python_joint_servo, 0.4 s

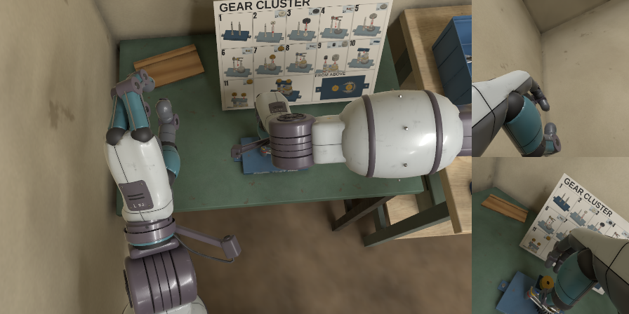R joints 88 29 -98 101 42 -79 93, 699 -5 994, -1 0 -100, 98 -20 0, 43, tips 21 24 154, 34 87 155, 9 87 154. L joints 23 15 -2 135 1 -34 34, 643 194 1387, 95 -28 -15, -22 -23 -95, 14, tips 24 -34 133, 26 -83 135, 9 -54 93. Torso joints 569. Camera 369 153 1849, 32 -8 -95, -26 -97 -1
right.servo_j([1.528, 0.498, -1.716, 1.771, 0.734, -1.386, 1.628])
right.gripper.move(0.043)
right.move_thumb(0.021, 0.024, 0.154)
right.move_index(0.034, 0.087, 0.155)
right.move_middle(0.009, 0.087, 0.154)
left.servo_j([0.401, 0.260, -0.031, 2.358, 0.010, -0.587, 0.600])
left.gripper.move(0.014)
left.move_thumb(0.024, -0.034, 0.133)
left.move_index(0.026, -0.083, 0.135)
left.move_middle(0.009, -0.054, 0.093)
torso.move(0.569)

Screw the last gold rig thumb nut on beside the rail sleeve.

right.servo_j([1.528, 0.495, -1.715, 1.765, 0.735, -1.386, 1.628])
right.gripper.move(0.027)
right.move_thumb(0.025, 0.030, 0.153)
right.move_middle(0.009, 0.088, 0.154)
left.servo_j([0.401, 0.260, -0.031, 2.357, 0.010, -0.586, 0.600])
left.move_index(0.026, -0.082, 0.135)
